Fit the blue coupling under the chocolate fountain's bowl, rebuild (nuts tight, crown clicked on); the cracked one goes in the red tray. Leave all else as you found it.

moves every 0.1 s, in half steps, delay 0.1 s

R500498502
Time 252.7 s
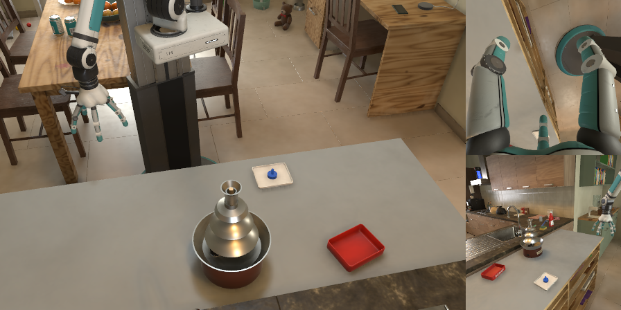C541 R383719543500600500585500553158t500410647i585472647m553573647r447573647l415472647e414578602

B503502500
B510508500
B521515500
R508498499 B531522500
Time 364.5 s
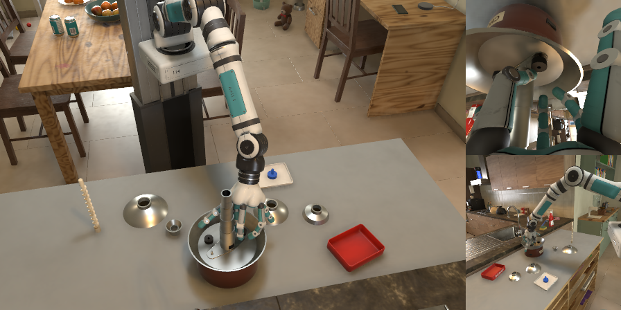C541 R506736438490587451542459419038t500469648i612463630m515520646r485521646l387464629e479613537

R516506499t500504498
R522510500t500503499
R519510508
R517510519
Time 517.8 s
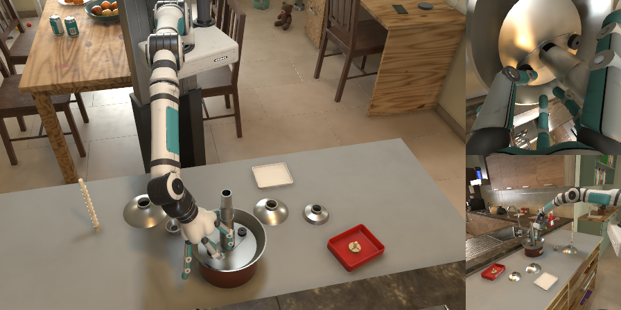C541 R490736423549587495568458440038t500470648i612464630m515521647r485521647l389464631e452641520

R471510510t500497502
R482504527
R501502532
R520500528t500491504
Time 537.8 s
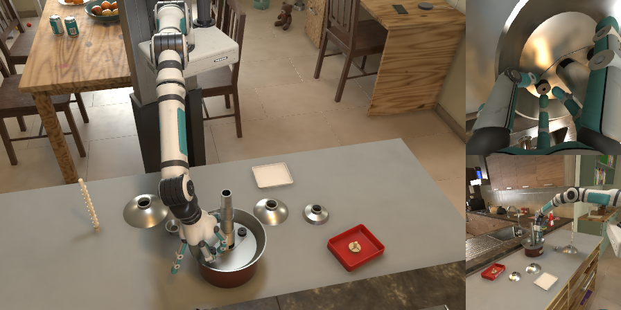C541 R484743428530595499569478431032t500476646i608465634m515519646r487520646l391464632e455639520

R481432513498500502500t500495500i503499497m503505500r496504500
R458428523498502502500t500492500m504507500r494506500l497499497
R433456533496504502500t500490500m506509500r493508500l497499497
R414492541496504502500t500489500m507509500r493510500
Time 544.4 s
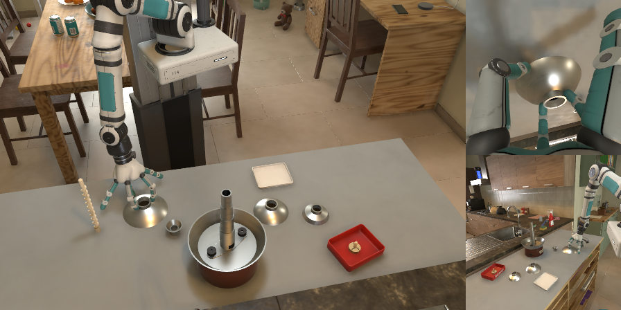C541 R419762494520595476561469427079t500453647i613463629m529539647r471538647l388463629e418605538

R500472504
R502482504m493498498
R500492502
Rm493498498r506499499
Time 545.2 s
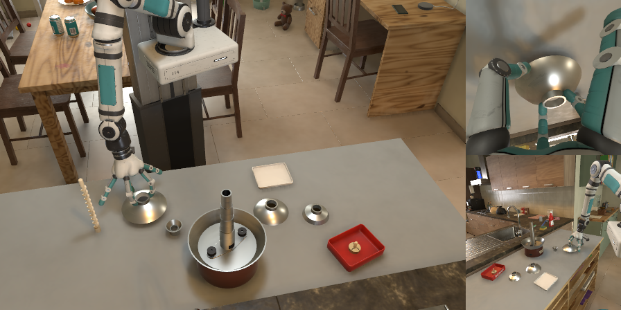C541 R419757494520595477561469427078t500453647i613463629m528537646r471538647l388463629e419601541

R514400495
R523394488m492500499
R532396480500498500500r508500499
R538400475
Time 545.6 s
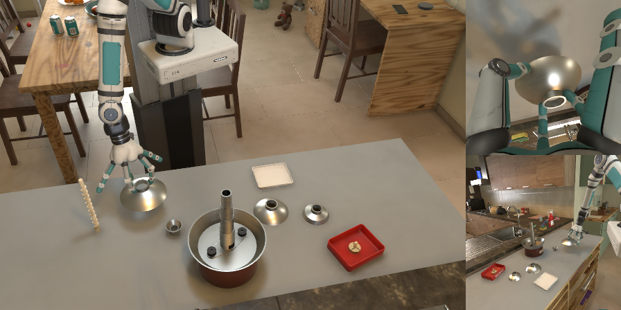C541 R421738492520595476561469427078t500453647i613463629m528537646r471538647l388463629e425588552

R549406468r509500499
R557412462
R564420457500498500500
R568426453r509499498
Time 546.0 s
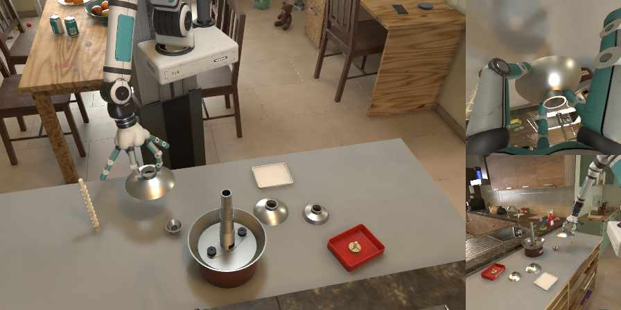C541 R432717485520595477562469428078t500453647i613463629m528538646r472538647l387463629e434578562

R570430451m491500499
R572432452
R572432452500498498500
R572432452
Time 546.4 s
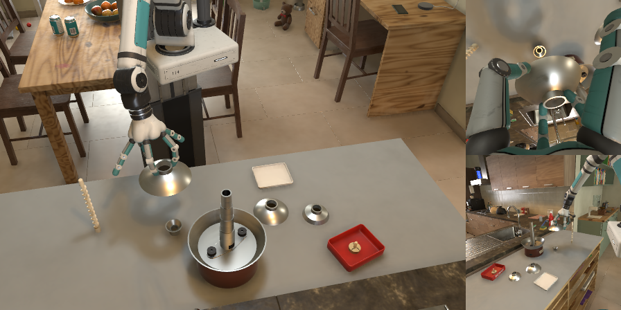C541 R447702474519595477563470428079t500453647i613463629m528538646r472538646l387463629e442576565

R572432452r510500499
R572432452
R570432451498498500500m490499500
R570432451
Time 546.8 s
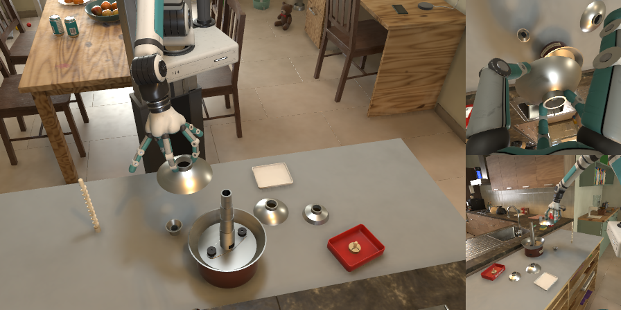C541 R463687462520595477563470429079t500453647i613463629m529539647r472539647l387463629e447576565

R572434452m490498499r510498499
R572438450500498498500
R572462450m489498498
R570492451r510498498
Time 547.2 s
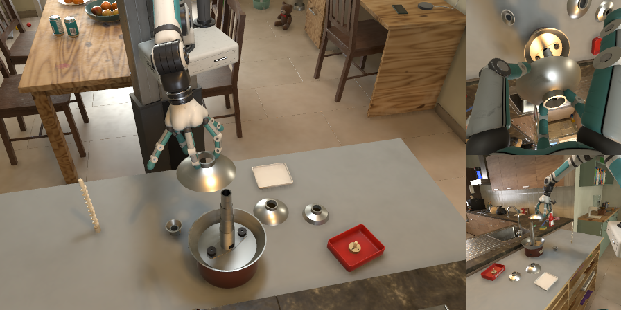C541 R477675452519595477564470429079t500453647i613463629m529539648r472539647l387463629e452579560

R549536468498498500500m489498498
R523570484
R506588496m489498497r510497498
R498590502
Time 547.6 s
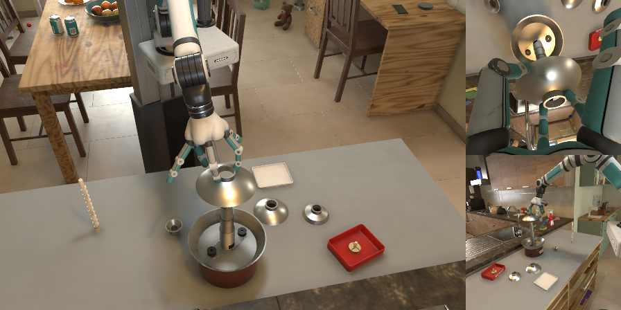C541 R490680443520596478565470430079t500453647i613463629m528539647r472539647l387463629e457586551

R498590504m489498497r511497498
R498588502
R498586502m489498498
R498578502
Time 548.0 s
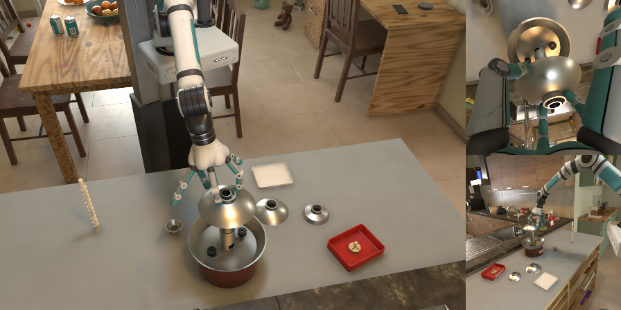C541 R490700443520595478565470430078t500453647i613463629m528538646r472538647l387463629e458592545

R498558502
R498538502
R498516504r512497498
hold
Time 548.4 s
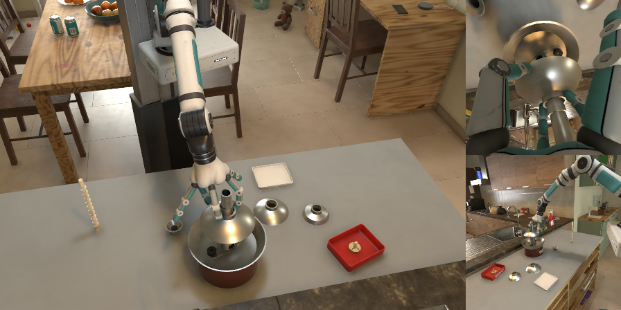C541 R490714443520595477565470430078t500453647i613463629m528538646r472538647l387463629e459597540

Rm488498499
R500498502
hold
hold
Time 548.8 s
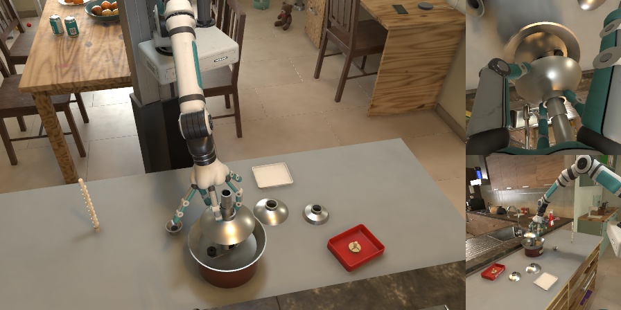C541 R490715443520595477565470430079t500453647i613463629m528538647r472538647l387463629e459598540

hold
R498498502m488497498
R498502502r512497498
R498508502
R498512502
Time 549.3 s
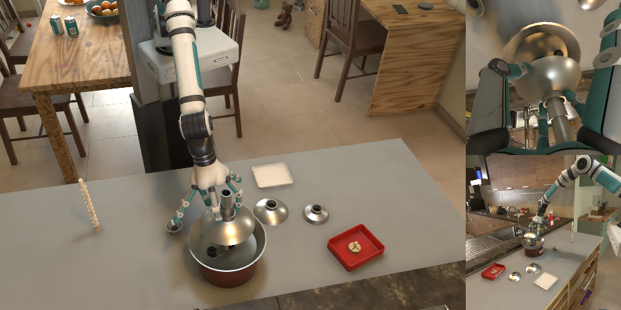C541 R490715443520595477565470430078t500453647i613463629m528538647r472538647l387463629e459598540

R498508502m487497498
Rm487497497r513498498
hold
hold
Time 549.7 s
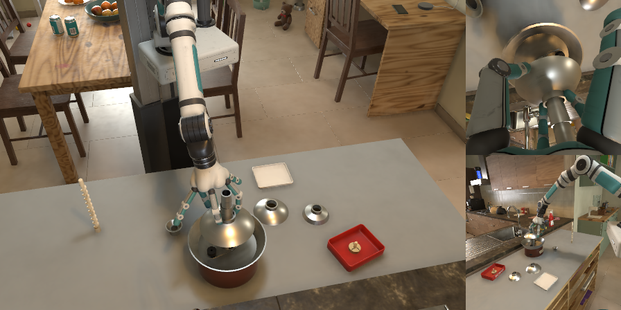C541 R489717443520595477565470430078t500453647i613463629m528538647r472538647l387463629e460599539

hold
hold
R498496502
Rm487498497r513497497
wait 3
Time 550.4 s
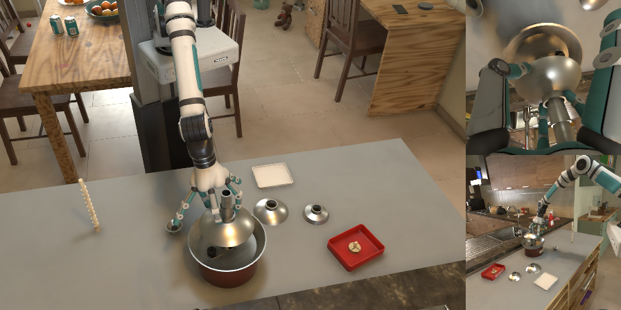C541 R489717443520595477565470430078t500453647i613463629m528538646r472538646l387463629e459599539

R498516502500500498500r513498498
R498534502498500498500
R500542502m486498498r514498498
R500538502
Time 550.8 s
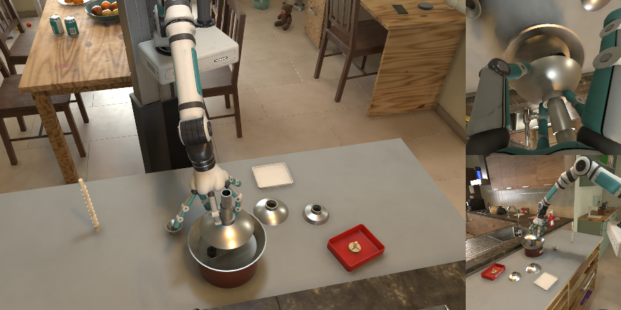C541 R489721443521595477565469430078t500453647i613463629m528538646r472538646l387463629e460601538

R500528502
R498518502
hold
hold
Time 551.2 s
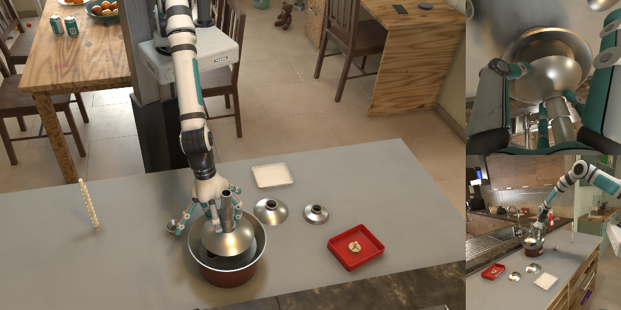C541 R489728443521595477565469431078t500453647i613463629m528539646r472538647l387463629e460604535

R500498502
R500498502500500498500r514499498
Rm485497498
Rr514499497
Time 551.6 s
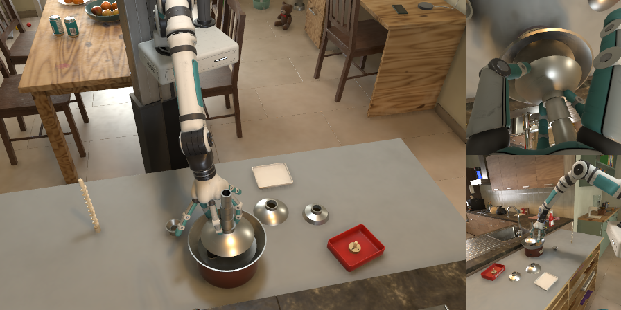C541 R489728443522595477564468430078t500453647i613463629m528538646r472538647l387463629e460604535

hold
Rt500497500m487499498r513501498
Rm487500498r513501498
Rr512501498
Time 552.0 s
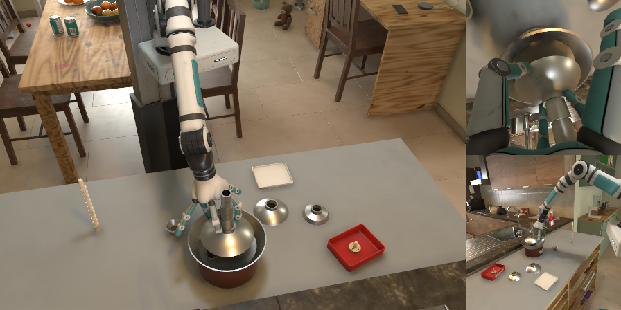C541 R489728443522595477564468430079t500453647i613463629m528538647r472538646l387463629e460604535

Rt500501500r513500498
R498498502t500498500m489502498r511503498
Rt500497500m490504498r510504498
hold
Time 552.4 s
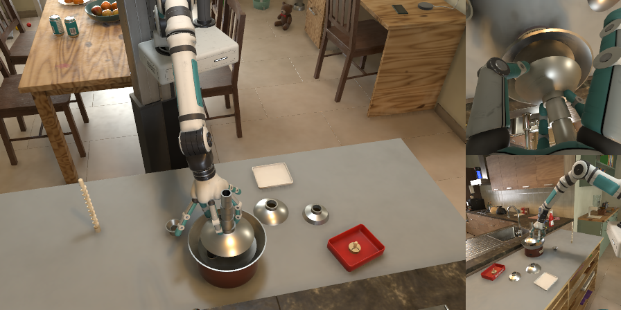C541 R489728443522595477565468430082t500450647i613463629m528539647r472540646l387463629e460604535

Rm490504498r509503498
hold
Rt500501500r508502499
R500496502t500497500m493506499r506505500
R498498502t500501500m492504499r507503500
R496498504t500497500m495506500r505506500
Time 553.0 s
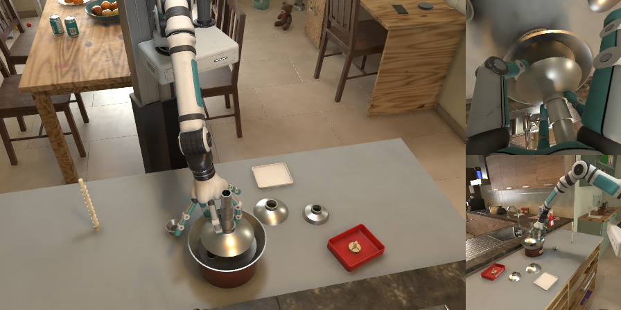C541 R489728443521595477565469430086t500448647i613463629m528542646r471542646l387463629e460604535

R496498504t500499500m494504500r505503500
R498498504t500496500m497506500r503505500
R498498504t500499500m496504500r503503500
R496500506t500497500m499506500r501505500
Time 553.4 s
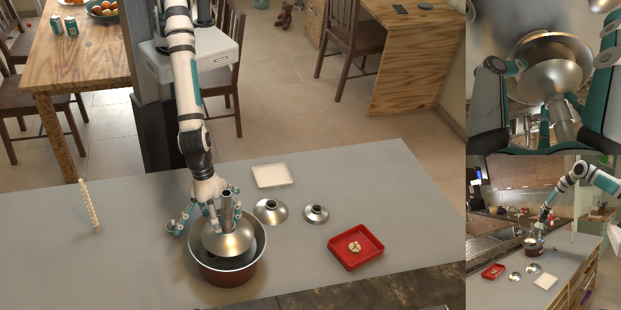C541 R488729444522595477565468431092t500446647i613463629m529545646r471546647l387463629e460604535

Rt500494500m502508500r498507500
Rt500492500m504510500r496509500
R498498502m504509499r496508499
Rm506502500r494501500
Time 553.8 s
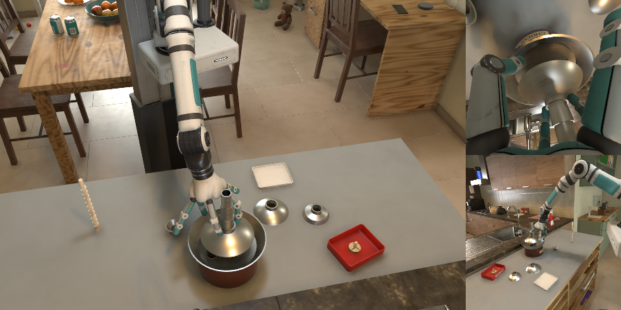C541 R488729444522595477565468431105t500440647i613463629m531553647r469552647l387463629e459603535

Rm505496500r495497500
Rm503494500r497495500
R500482502m501496500r499497500
R500458502
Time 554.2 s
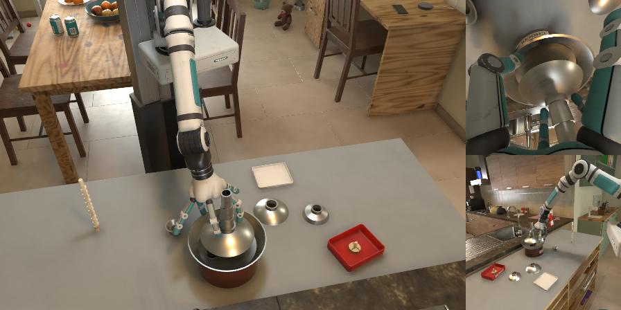C541 R488729444522595477564468430112t500437647i613463629m537553646r463553647l387463629e459603535

R498436504
R498428504
R500416502
R500402500
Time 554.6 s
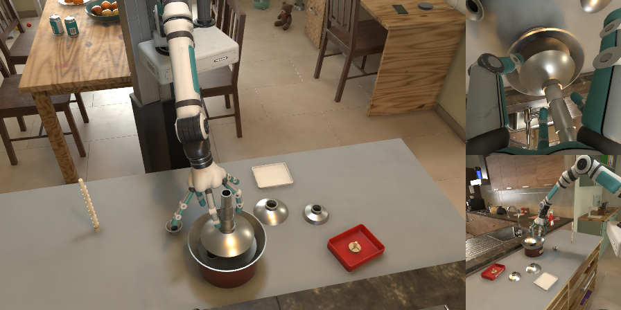C541 R488717445522595477565468431110t500437647i613463629m537552646r463551646l387463629e458597540

R504394504
R509394511502502502500t500499500m500499500
R526412528504506502500t500502500m498496500r502497500
R546440550508510505500t500506500m496493500r504494500
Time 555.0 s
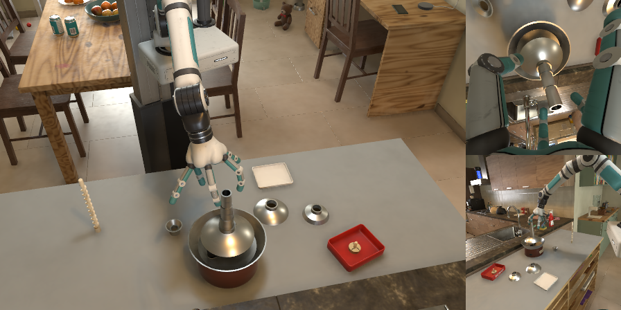C541 R488698445521595477564468430110t500437647i613463629m537552646r463551646l387463629e457588549

R561482563511512507500t500509500m494491500r506491500
R565524565511512507500t500511500m493491500r507490500
R563552563510512505500t500511500m493491500r507490500
R559562563510512505500t500511500m493491500r507490500
